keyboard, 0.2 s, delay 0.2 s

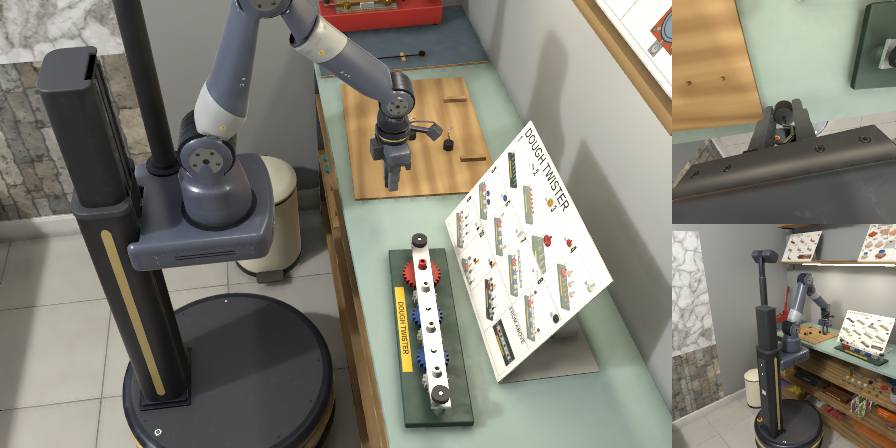R 96 1058 1178, -1 100 1, 23 1 -97, 24. Base. Camera 1162, -1 71 70, 100 2 0

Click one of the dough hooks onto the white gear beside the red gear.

> d10 r2 s47 e2 x23
